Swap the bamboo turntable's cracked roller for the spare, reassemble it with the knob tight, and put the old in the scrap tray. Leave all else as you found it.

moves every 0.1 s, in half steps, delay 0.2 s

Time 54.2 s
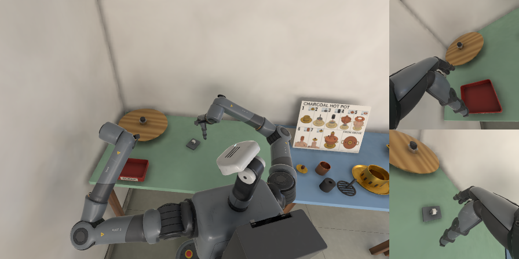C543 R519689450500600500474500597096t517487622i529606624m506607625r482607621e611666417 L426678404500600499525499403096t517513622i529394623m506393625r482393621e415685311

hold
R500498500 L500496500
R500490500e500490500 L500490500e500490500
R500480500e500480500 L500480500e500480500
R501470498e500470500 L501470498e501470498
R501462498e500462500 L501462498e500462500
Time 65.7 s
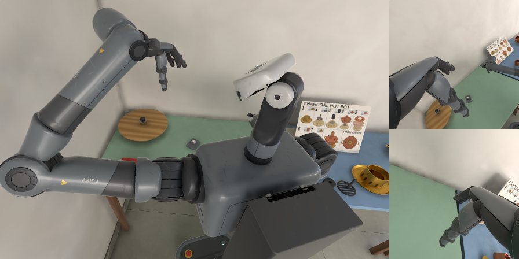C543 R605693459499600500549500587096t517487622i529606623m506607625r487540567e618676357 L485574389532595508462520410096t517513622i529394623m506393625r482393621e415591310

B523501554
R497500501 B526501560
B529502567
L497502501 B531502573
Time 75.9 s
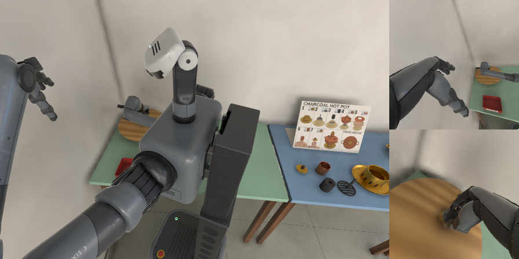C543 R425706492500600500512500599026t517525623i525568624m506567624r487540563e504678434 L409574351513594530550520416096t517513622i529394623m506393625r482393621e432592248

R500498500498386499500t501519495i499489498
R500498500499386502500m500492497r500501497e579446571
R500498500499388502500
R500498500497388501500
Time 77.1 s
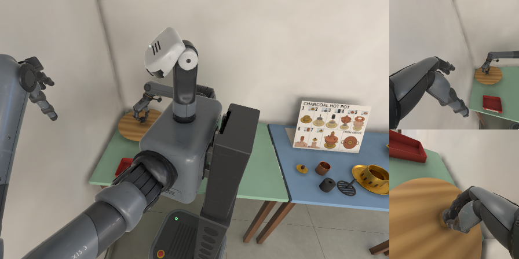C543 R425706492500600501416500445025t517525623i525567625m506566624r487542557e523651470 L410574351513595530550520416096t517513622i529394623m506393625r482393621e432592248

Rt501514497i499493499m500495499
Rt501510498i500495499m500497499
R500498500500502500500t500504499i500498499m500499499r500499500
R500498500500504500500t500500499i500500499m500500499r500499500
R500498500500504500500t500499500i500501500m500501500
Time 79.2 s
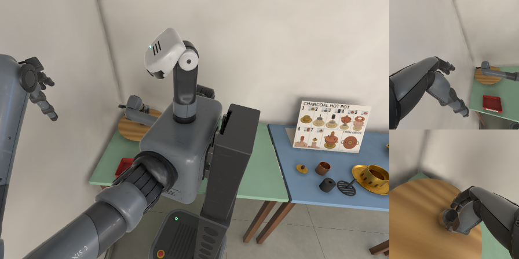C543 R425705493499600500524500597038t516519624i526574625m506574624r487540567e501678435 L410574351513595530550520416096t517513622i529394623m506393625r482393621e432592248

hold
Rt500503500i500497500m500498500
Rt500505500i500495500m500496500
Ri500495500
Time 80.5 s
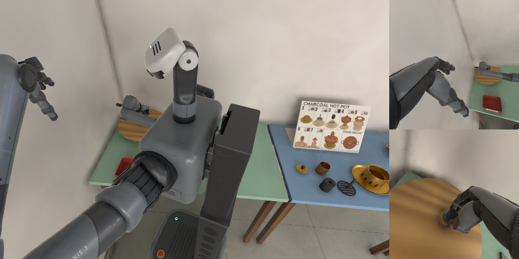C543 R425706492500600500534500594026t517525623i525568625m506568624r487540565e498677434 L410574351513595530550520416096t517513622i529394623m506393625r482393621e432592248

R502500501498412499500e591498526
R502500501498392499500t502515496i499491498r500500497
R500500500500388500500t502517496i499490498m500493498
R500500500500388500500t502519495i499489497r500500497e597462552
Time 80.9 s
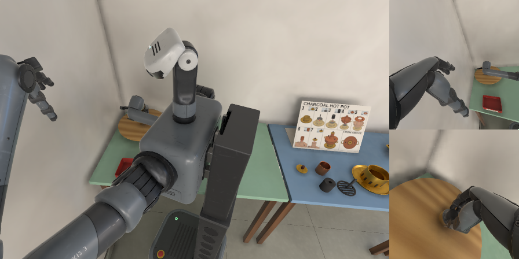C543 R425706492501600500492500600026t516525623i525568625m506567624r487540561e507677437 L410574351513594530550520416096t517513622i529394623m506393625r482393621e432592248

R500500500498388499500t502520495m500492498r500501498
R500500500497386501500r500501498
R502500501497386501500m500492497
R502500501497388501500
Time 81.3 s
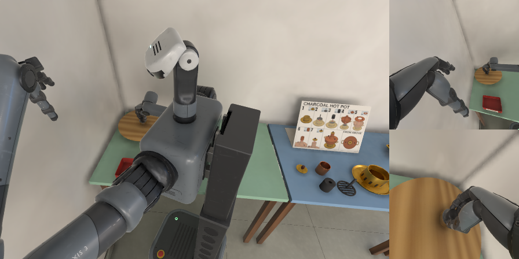C543 R425705492501600501421501561025t517525623i525567625m506567624r487541558e527670448 L410574351513594530550520416096t517513622i529394623m506393625r482393621e432592248

R502500501498388499500r500501499e488426577
R500500500498388499500
R500498500497396501500
R500498500497434501500
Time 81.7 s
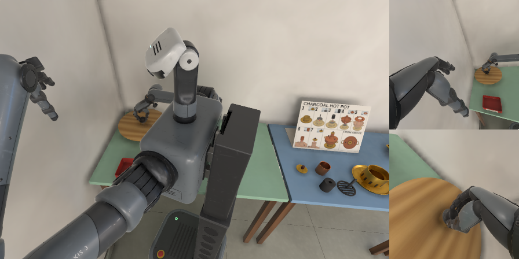C543 R425705492501600501402501482025t517526624i525567625m506567624r487542557e532654465 L410574351513594530550520416096t517513622i529394623m506393625r482393621e432592248

R498498499497476501500
hold
hold
R500498500500502500500t501515496i499492498m500494498r500501500
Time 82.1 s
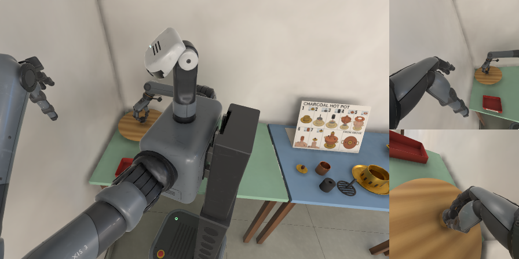C543 R425705492500600500417500445025t517525624i525567625m506567624r487542557e524649471 L410574351513595530550520416096t517513622i529394623m506393625r482393621e432592248

R500498500501504498500t500505499i500497499m500498499r500501500
R500500500501504498500t500499500i500501500m500501500r500499500
R500500500500512500500t500499500i500501500m500501500r500499500
R500500500500550500500t500499500i500502500m500502500
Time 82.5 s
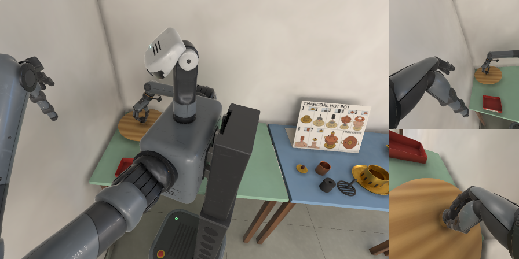C543 R425705492500600500416500446027t516524624i525568625m506567624r486543557e524649471 L410574351513595530550520416096t517513622i529394623m506393625r482393621e432591248

R500502500500588500500t500498500i500503500m500503500e555522466
R501500498502606501500t501495500i501506500m500506500r500500502
R501498498502610501500t501495500r500499505e528562436
R498498499503612503500t500497500i500503500r500499505
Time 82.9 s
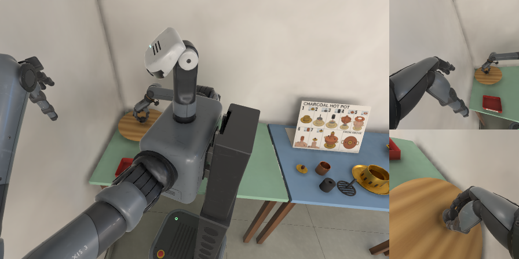C543 R425706492501600500401501488032t516522624i526571625m506570624r487542557e530651468 L410574351513595530550520416096t517513622i529394623m506393625r482393621e432591248

R497500501504612501500r500499506
R497498501502612501500t500501500r500499505
R498500499502612501500r500500504
R498500499503612499500
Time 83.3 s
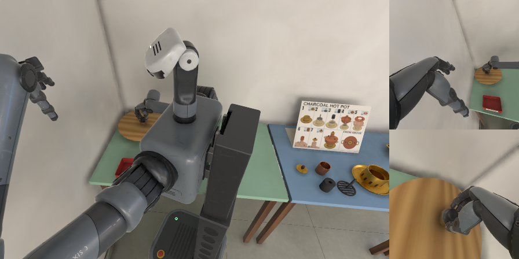C543 R425705492500600499424501564040t517518624i526575625m506574624r487540563e531665453 L410574351513595530550520416096t517513622i529394623m506393625r482393621e432591248

R498500499503612499500r500500501
R500500500503612499500r500500501e392518463
R501500498503604499500
R499498497501566498500
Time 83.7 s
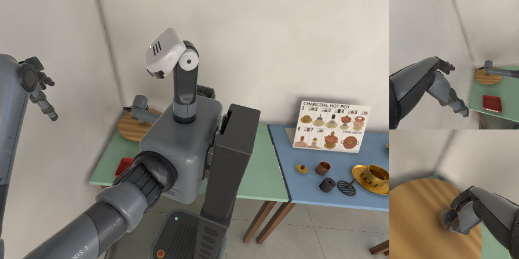C543 R425705492499600499496501600039t517519624i526575625m506574624r487540566e513676440 L410574351513595530550520416096t517513622i529394623m506393625r482393621e432591248

hold
R502500501501504498500
hold
Rt500503500i500497500m500498501
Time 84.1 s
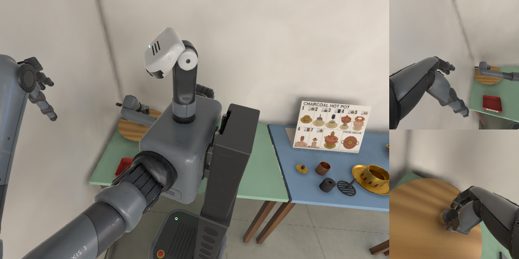C543 R425705492500600500534500594039t517519624i526575625m506574624r487540567e499677436 L410574351513595530550520416096t517513622i529394623m506393625r482393621e432592248

Rt500506500i500495500m500492501
Ri500495500m500496500
Rt500505500i499495500m500494500
Rt500499500i499495500m500496500
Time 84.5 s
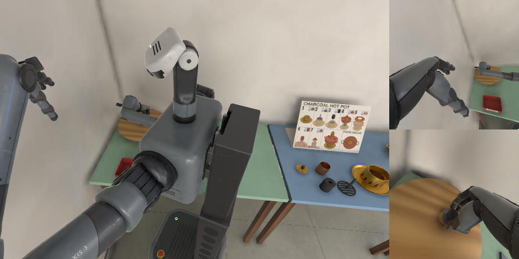C543 R425705492500600500535500594032t517522624i526571625m506570625r487540567e499677436 L410574351513595530550520416096t517513622i529394623m506393625r482393621e432592248

Rt501507498i500497499m500496499r500500499
Rt501515496i500494498m500493497r500500497
Rt502522494i499492497m500491496
R501498498500492500500t501520495r500500497
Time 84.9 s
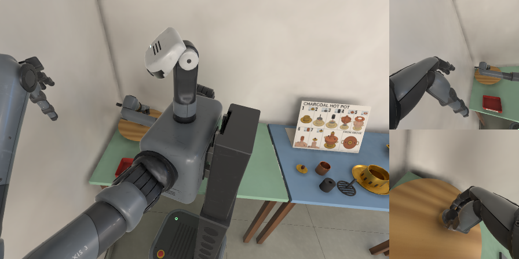C543 R425705492500600500534500594028t517523624i525568625m506567625r487540566e499677436 L410574351513595530550520416096t517513622i529394623m506393625r482393621e432592248

R500498500500454500500t501520495i499492498m500491497r500500497
R501498503500412500500i499491498r500500497
R502498501498392499500t502519495r500500497e609484540
R502500501498388499500r500500497
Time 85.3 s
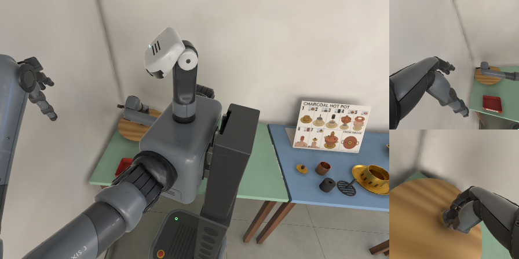C543 R425706492500600500512500599026t516525623i525568624m506567625r487540562e503677437 L409574351513594530550520416096t517513622i529394623m506393625r482393621e432592248

R500500500500386500500
R500498500499388502500r500501497
R500498500497388501500
R500500500497388501500
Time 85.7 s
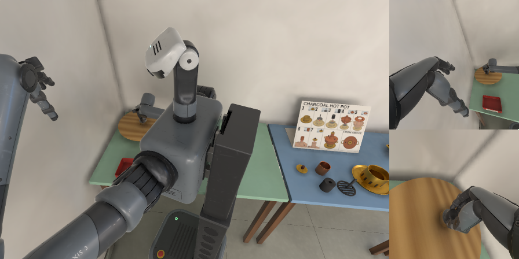C543 R425705492501600501435500576026t516525623i525568624m506567625r487540559e524672446 L410574351513594530550520416096t517513622i529394623m506393625r482393621e432592248

R500500500497388501500r500501499
R502500501498392499500
R501500503498392499500e460442561
R500498500498394499500
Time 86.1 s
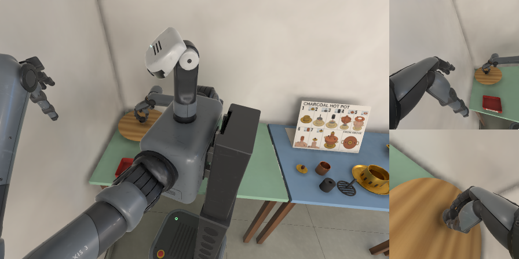C543 R425705492500600501400500503026t516525623i525568624m506567625r487542557e534656463 L410574351513594530550520416096t517513622i529394623m506393625r482393621e432592248

R500496500497430501500
R498496499497472501500
hold
hold
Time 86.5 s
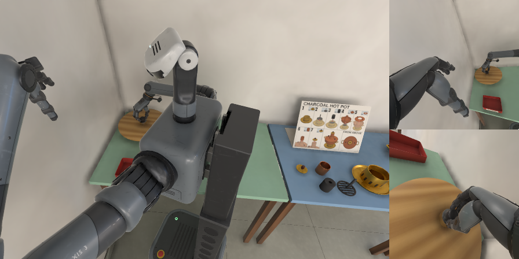C543 R425705492500600501416500445026t517525624i525568624m506567625r487542557e525647472 L410574351513595530550520416096t517513622i529394623m506393625r482393621e432592248

R498498499498502499500t502516496i500493498m500492497
R500498500498504499500t501506499i500497500m500497499
R500498500500506500500t500499500i500501500m500501500
R500498500500512500500t500499500
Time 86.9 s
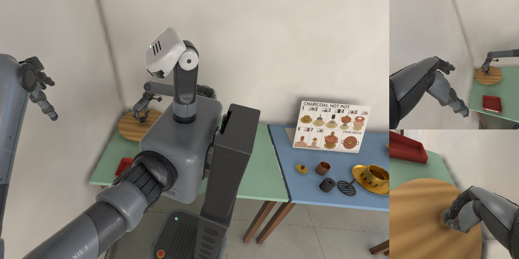C543 R425705492500600500416500445026t517525624i525568624m506567625r487542557e524647472 L410574351513595530550520416096t517513622i529394623m506393625r482393621e432591248

R500500500501546498500t500499500i500502500m500502500
R500502500503584499500t500499500i500503500m500502500
R501500498502602501500t500495500i501506500m500506500r500500501e553532459
R501498498501606503500i501506500r500499505
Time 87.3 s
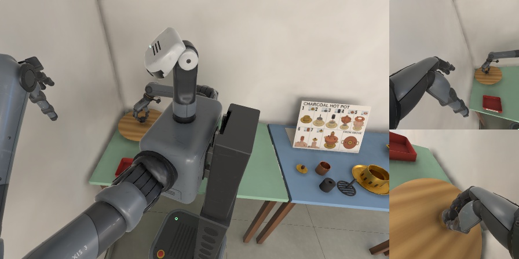C543 R425705492501600500405501467030t516522624i526570625m506569625r487542557e527647471 L410574351513595530550520416096t517513622i529394623m506393625r482393621e432591248

R498498499501608503500t501497500i500503500
R498500499502610501500r500499505e478586422
R498500499502612501500r500499505
R498500499502612501500r500499505
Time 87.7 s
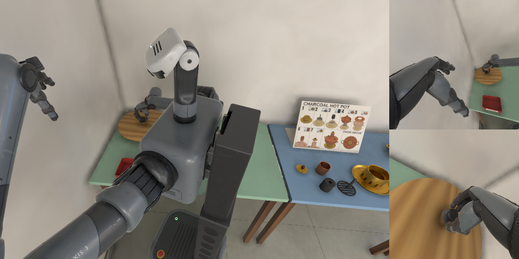C543 R425705492500600499410501544040t517518624i526575625m506574625r487541561e534657461 L410574351513595530550520416096t517513622i529394623m506393625r482393621e432591248

R500502500503612499500
R500502500503612499500t500501500
R498500499503610499500e392524463
R499500497503608499500
